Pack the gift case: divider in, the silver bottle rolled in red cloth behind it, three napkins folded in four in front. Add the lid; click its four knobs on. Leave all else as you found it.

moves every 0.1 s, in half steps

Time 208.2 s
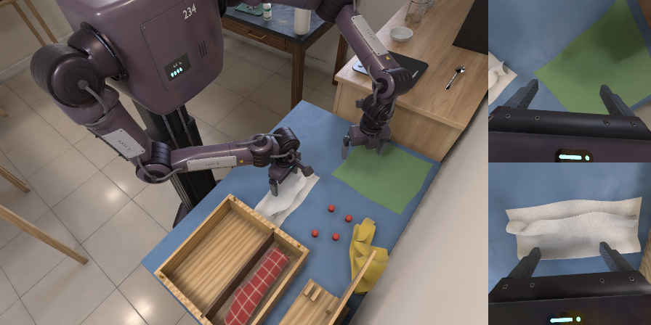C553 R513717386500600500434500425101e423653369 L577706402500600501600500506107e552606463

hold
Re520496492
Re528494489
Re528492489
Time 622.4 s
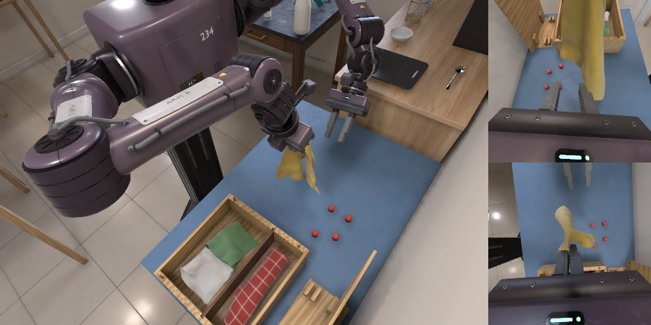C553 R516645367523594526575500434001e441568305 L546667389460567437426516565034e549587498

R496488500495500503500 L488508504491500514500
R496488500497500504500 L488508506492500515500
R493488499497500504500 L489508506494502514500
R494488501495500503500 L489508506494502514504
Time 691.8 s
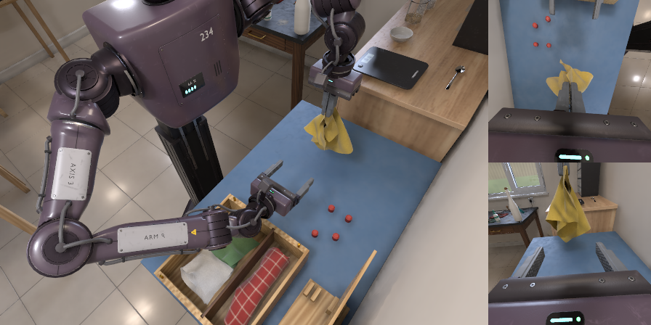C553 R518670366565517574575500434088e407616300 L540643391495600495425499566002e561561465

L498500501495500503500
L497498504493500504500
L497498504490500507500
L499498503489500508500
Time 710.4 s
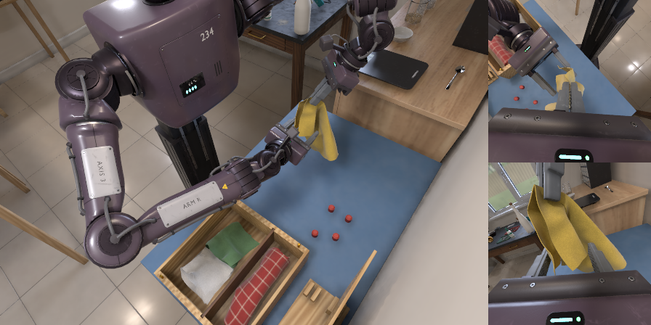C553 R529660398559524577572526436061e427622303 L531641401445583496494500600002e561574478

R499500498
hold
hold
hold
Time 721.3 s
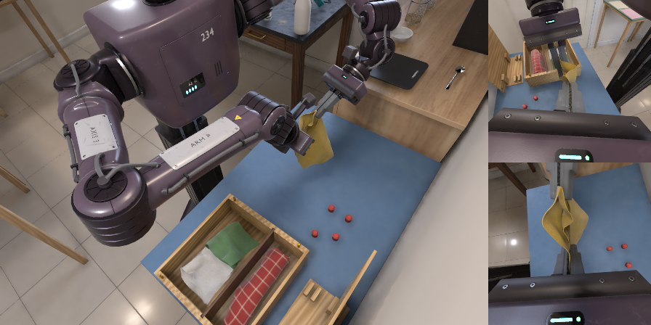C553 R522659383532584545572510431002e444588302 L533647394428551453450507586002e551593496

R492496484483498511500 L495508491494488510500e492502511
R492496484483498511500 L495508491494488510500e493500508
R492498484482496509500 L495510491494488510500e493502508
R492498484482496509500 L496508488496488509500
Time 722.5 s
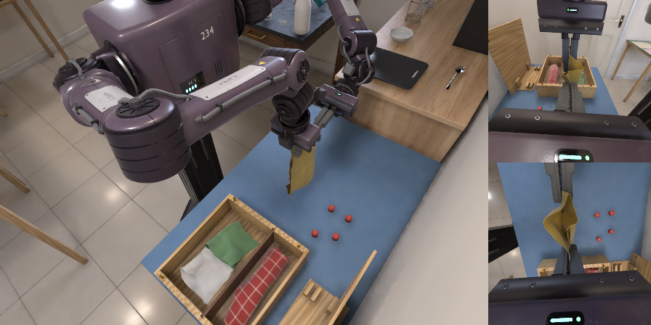C553 R519658372508599510574501433002e460570316 L531654386434527430427501569002e547594500

R492498489488498506500 L495506494497492506500
R495498494493500504500 L495504496497494504500
R496498497496500502500
hold
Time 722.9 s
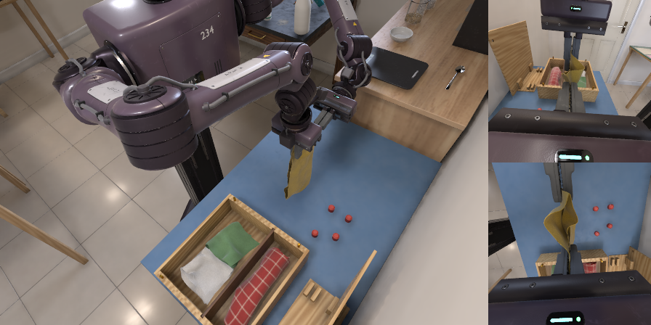C553 R518658371505600505575500434002e462568319 L531655385436524427425500566002e548594499

hold
hold
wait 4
L497498499502500499500
R497498499502500499500 L497496499504500495500
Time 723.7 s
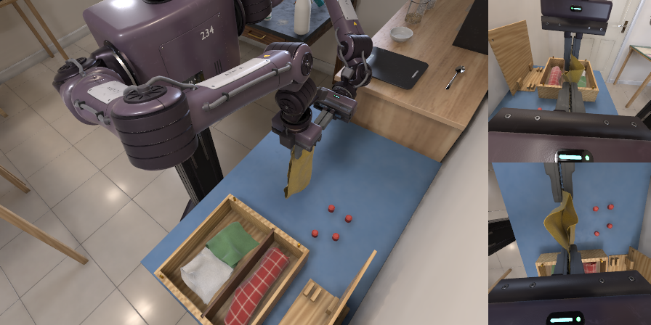C553 R518658371505600505575500434002e463568319 L531655385436525427425500566002e548594499

R495498498503500496500 L496496500507500492500
R495498498504500495500 L496496500510500493500
R495498498504500495500 L496494500511500492500
R496500497504500495500 L496494502512500489500
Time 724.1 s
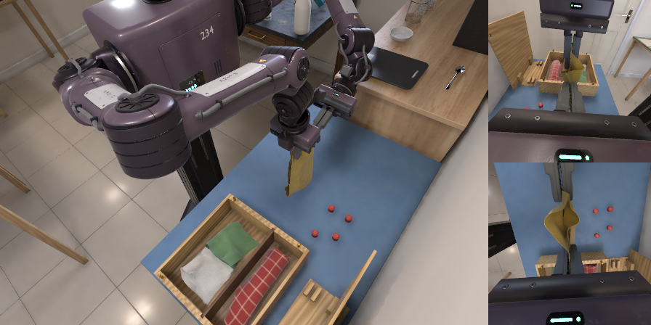C553 R518658371508599509575500434002e460569316 L530654385438534430425500566002e547594500

R497500499504500495500 L498496501512500489500
R496498500504500495500 L498496501512500489500
R495498498504500495500 L498494501512500489500
R494500497503500496500 L496494502512500489500
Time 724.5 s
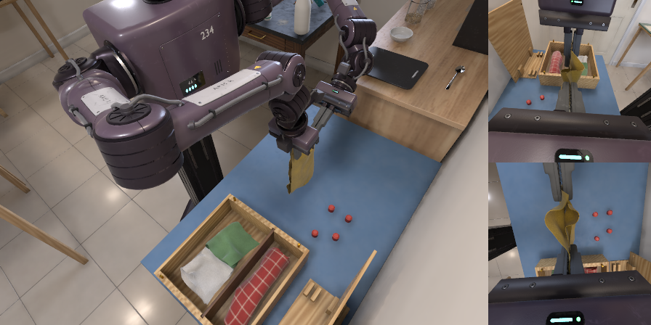C553 R518658370511599512575500434002e458570314 L530653385441546433425500566002e546594501

R495500498503500496500 L496494502512500489500
R495498498504500495500 L498494501512500489500
R494498497505500497500 L500494500512500489500
R494500497504500498500 L498494501512500489500
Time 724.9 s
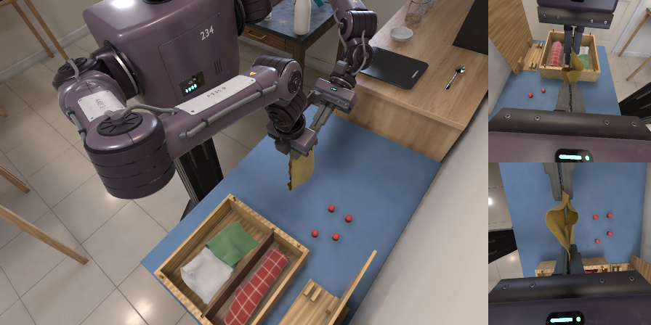C553 R518658370514598516575500434002e455572311 L530652385445556438425500566002e547593500

R494500497503500496500 L499494503512500489500
R494500497503500496500 L499494503511500490500
L499496503510500493500
R494500497500500500500 L499496503506500495500
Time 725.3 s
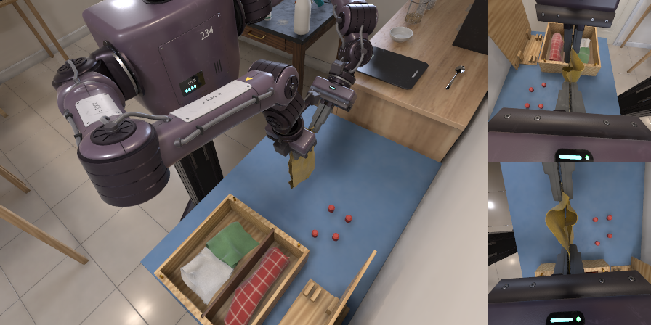C553 R518658370516597518575500434002e453573309 L530652385449563442425500566002e548593499

R494500497500500500500
hold
hold
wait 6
R491492491 L497494499
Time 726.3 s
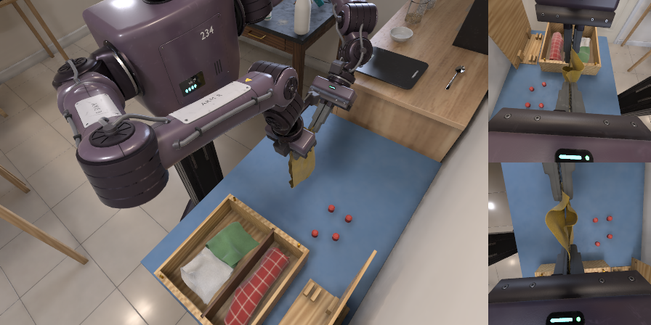C553 R518658370517597519575500434002e452573309 L530652385449564442425500566002e548592499

R486484487 L495486494
R481472481 L487474484504498498500
R474464473496500502500 L481468476
R468466465 L473470469
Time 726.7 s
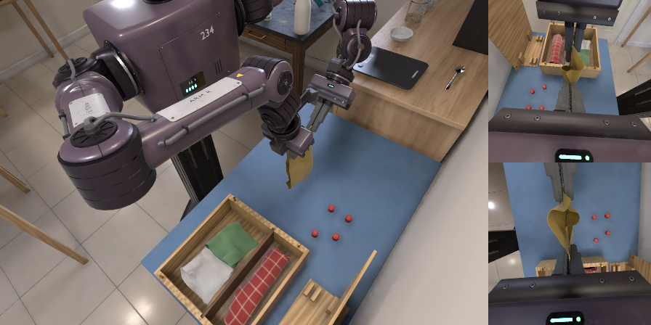C553 R515652367517597518575499434002e448570307 L528647381450565443425500566002e551591496

R463474460 L467478463
R458482454499500503500e453486484 L464484458
R456488451 L462490457
R456492451 L459492456
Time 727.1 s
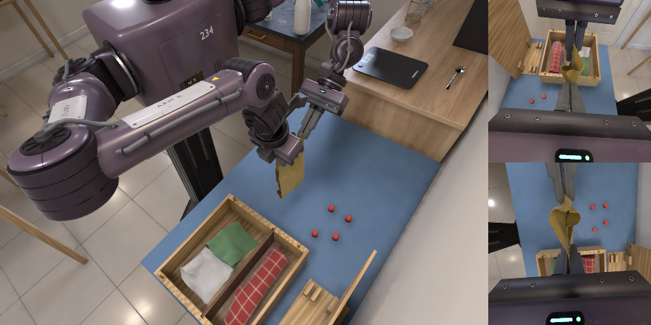C553 R507648358516597518575500434002e437568302 L520644372450565443425500566002e557588488

R454492452 L459492456
R454494452 L459494456
R454496452 L459496456
R454498452 L459498456
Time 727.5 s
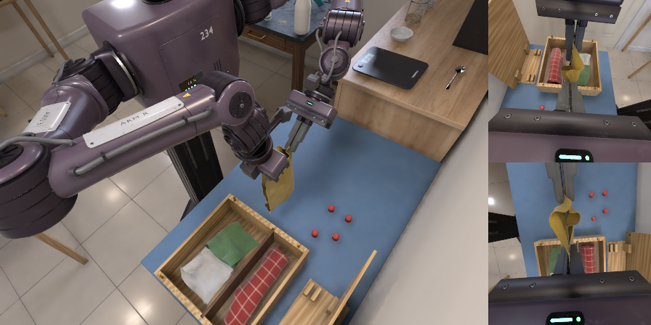C553 R499647348516597518575500434002e423569299 L511643362450565443425500566002e564585475

R454498452 L461500455
R454500452e442500497 L459500456
R454500452 L459500456
R454500452 L459502456e513486426
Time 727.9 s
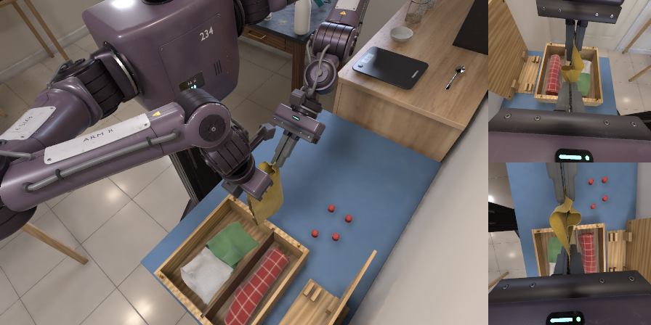C553 R490647337516597518575500434002e410570298 L503643351450565443425500566002e568583459

R454500452 L459502456
R455500453 L459502456
R455500453 L460502458
R457500452 L460502458
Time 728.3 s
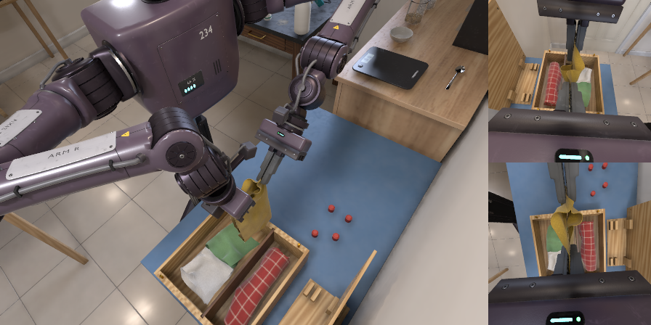C553 R482647328516597518575500434002e397572298 L495643342450565443425500566002e569582442

R457500452e455500512 L460502458
R457500452e456496514 L460502458e486494430
R458498454e459504512 L461502460
R458504454 L463506459
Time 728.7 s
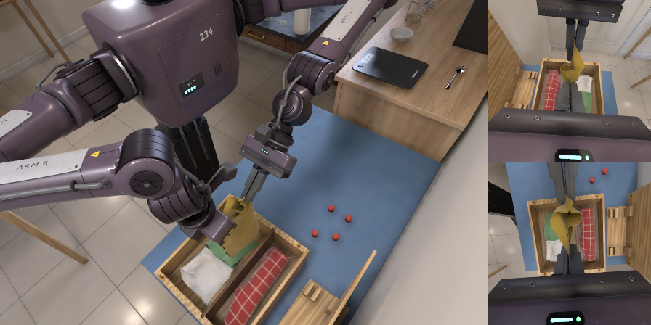C553 R473648317516597518575500434002e387573301 L486644332450565443425500566002e566581427

R459510456 L463512460
R462516457 L466520461
R465524460 L470526464
R472534467 L474534473
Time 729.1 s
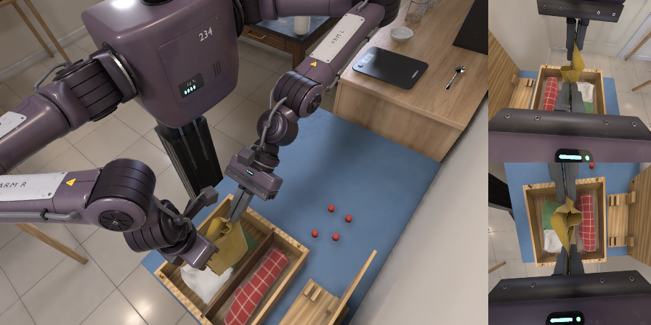C553 R464652307516597518575500434002e380578303 L477648321450565443425500566002e562584414

R478540475 L482542482
R486544487 L492548493
R494546497 L498550501
R497536499 L503540505
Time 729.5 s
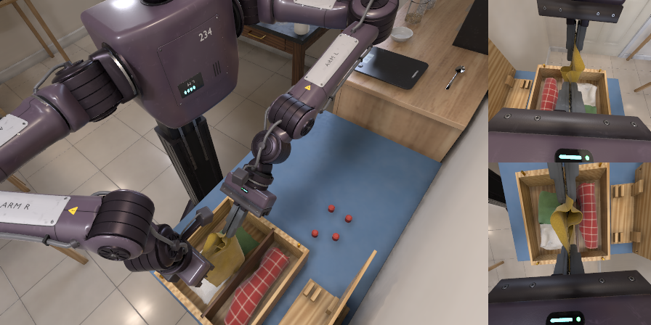C553 R461660303516597518575500434002e378581303 L474656317450565442425500566002e559590409

R498524501 L504528507
R496512502 L501514506
hold
hold
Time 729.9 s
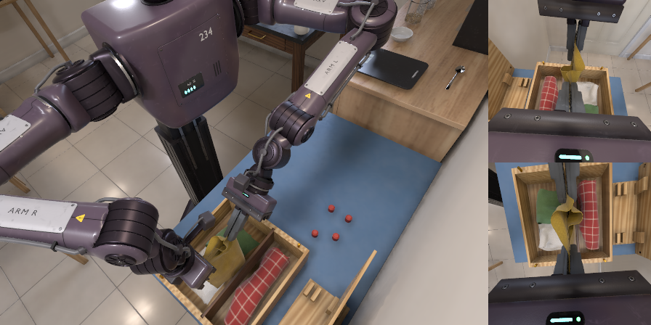C553 R461665303516597518575500434002e378582303 L474661317450564442425500566002e559592409

hold
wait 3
R500502500 L504504507
R500508500 L504510507
R501516502e513494495 L504518507
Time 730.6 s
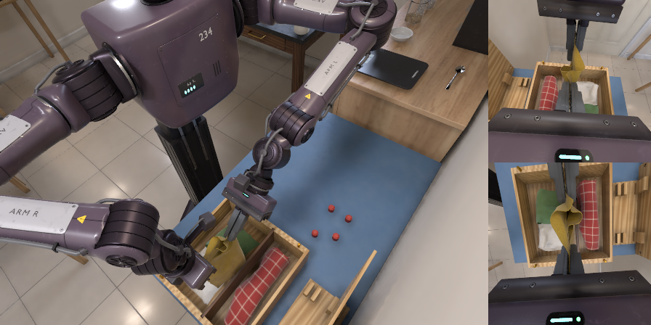C553 R461666303516597518575500434002e379582303 L474662317450564442425500566002e559593409

R501522502 L502522508
R499526503 L498524510
R493526508 L494526514
R488524511 L489526517
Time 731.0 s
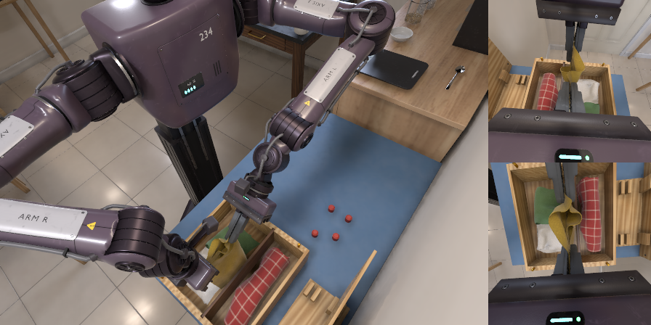C553 R461672304516597518575500434002e380583303 L474667318450565442424500566002e559596408

R483520516 L485524519
R482518516 L483520523
R480518517 L483518523e495508494
R480518517 L483520523e494506492
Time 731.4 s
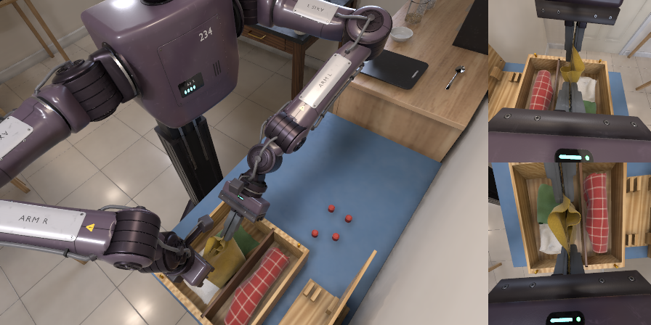C553 R457677307516597518575500434002e377585304 L470672322450565442425500566002e558598408

R480518517500500500500 L481522524e495514496
R480518517 L483520523e496516497
R480518517 L483520523
R480518517 L483522523
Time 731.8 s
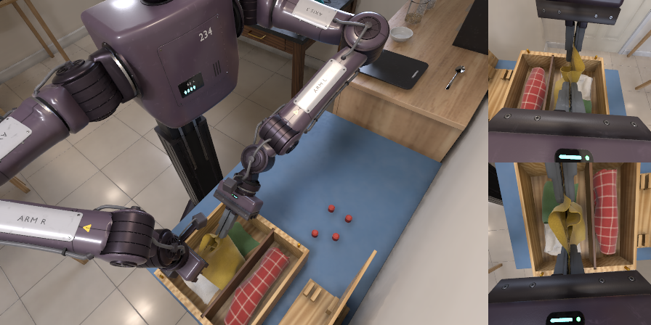C553 R454680310516597518575500434002e373587306 L466676325450565442425500566002e557602407

R480520517 L482522521
R482520516 L482522521
R481518515 L483522523
R480518517 L484520522
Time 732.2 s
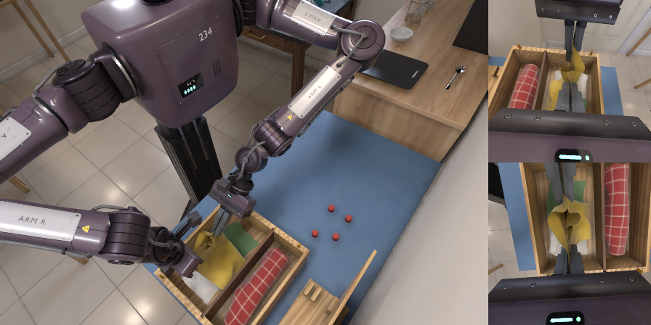C553 R450685314516597518575500434002e370589308 L462680328450565442425500566002e556605406

R480520517 L484520522
R482520516 L483522523
R481520515 L482524521
R481520515 L483524520
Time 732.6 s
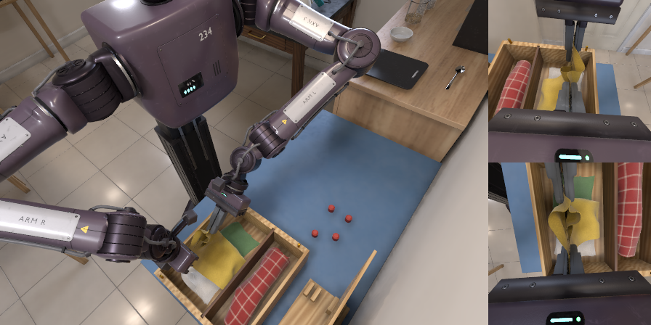C553 R445690317516597518575500434002e367591310 L458685332450565442425500566002e554610406

R482522516 L485522519
R482522516 L484524522
R482520514 L484524522
R482520514 L483522520
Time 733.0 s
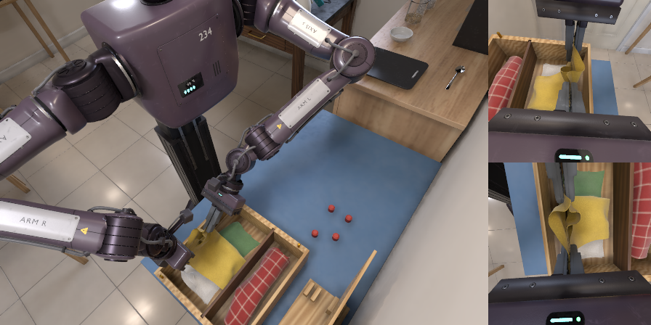C553 R441695321516597518575500434002e365592311 L454691336450565442425500566002e552614405

R482522514 L485524519
R482522514 L485524519
R484520513 L487522518
R487516509 L490516516
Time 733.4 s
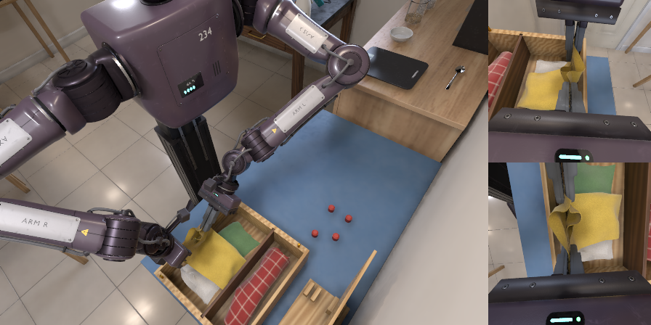C553 R438700324516597518575500434002e364593312 L451695338450565442425500566002e550618405

R492510506 L495512512
hold
L501502506
hold
hold
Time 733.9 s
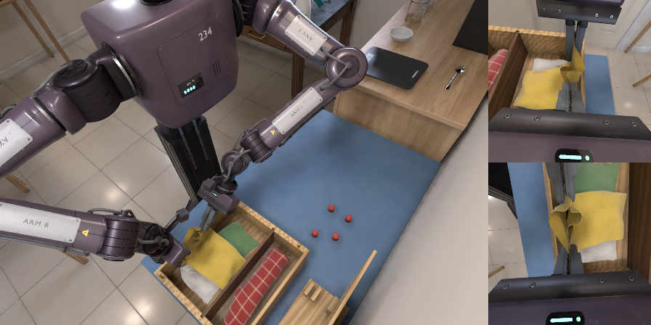C553 R437702325516597518575500434002e364593312 L450697339450565442425500566002e550619405

hold
R501500497 L502502504
R504502495502500504500 L505504502503502501500
R507506492504500507500 L512504496505502504500
R511506490504500507500 L517506493505500504500
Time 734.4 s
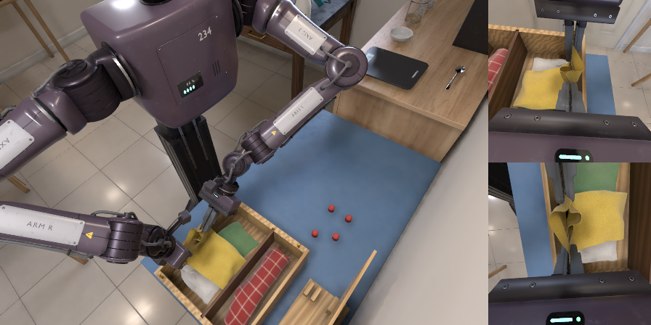C553 R438703324514597520575503434002e367593310 L451697338448565444425498566002e550619405

R514506488504500507500e534504478 L520506492505500504500
R515506490504500507500e530508480 L520506492506500503500
R513506491504500507500e531510482 L520506492506500503500
R514504488504500507500 L519506490505500502500
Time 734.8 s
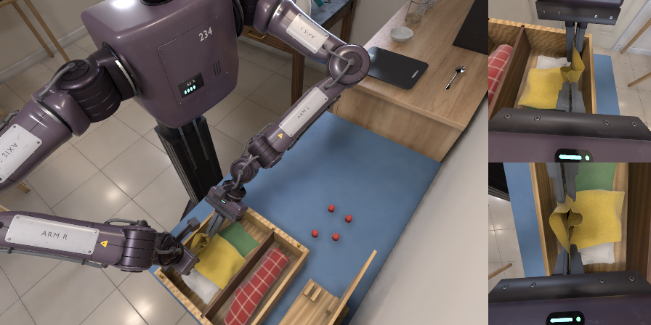C553 R441704322509597524575509434002e374594305 L455699335446565446425493566002e551618406

R514506488505500506500 L519506490505500502500
R514508488505500504500 L521508489505500502500
R513508491503500505500 L521508489505500502500
R513508491504500507500 L520508492505500502500
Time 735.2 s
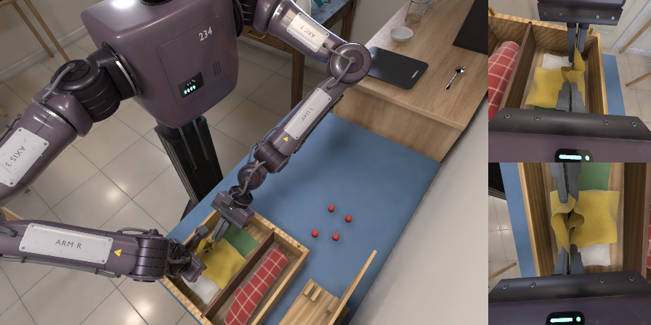C553 R445706319506596527574514435002e381595302 L459700332446566449425489566002e551617405

R513510491504500507500 L519510492507500501500
R513510491504500507500 L520512492
R512510489504500507500 L519510490504502500500
R511512492505500506500 L519512490505502502500
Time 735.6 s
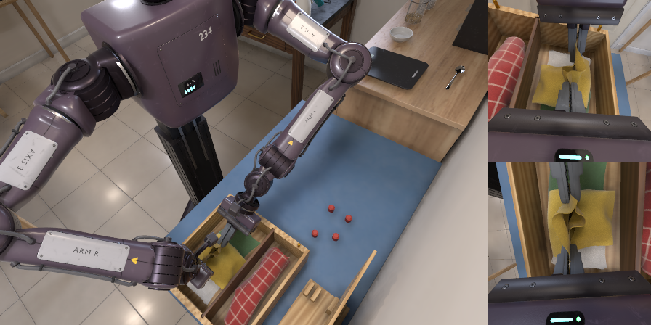C553 R448708317501595531573520435002e388597299 L463703329445568451426486565002e551616405

R511514492506500508500 L518512491505500502500
R511512492505500509500 L516512492
R510512493505500509500 L517512493503500501500
R510512493504500507500 L515512494
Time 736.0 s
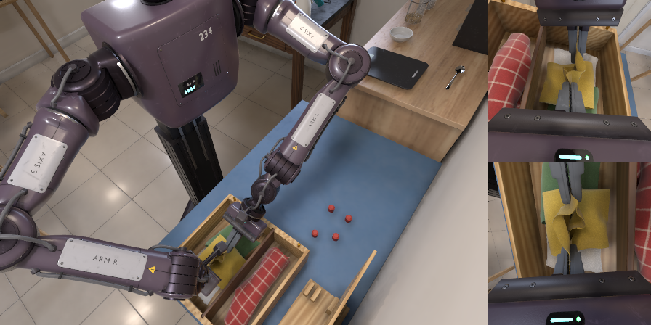C553 R451712315496593536572528436002e396599297 L466706326444568453426484565002e550617404

R506508495503500505500 L512510496503500501500
R503504496502500504500 L508506498
L505502502502500499500
hold
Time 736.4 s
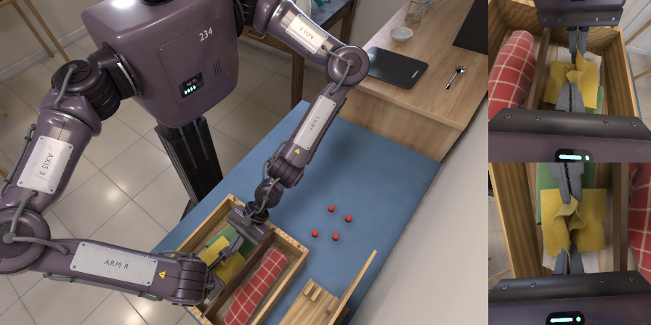C553 R452713314494593537571530437002e400600296 L468707325444569454426483565002e549617404

hold
hold
hold
R498498501501500502535 L502500504500500500528
hold
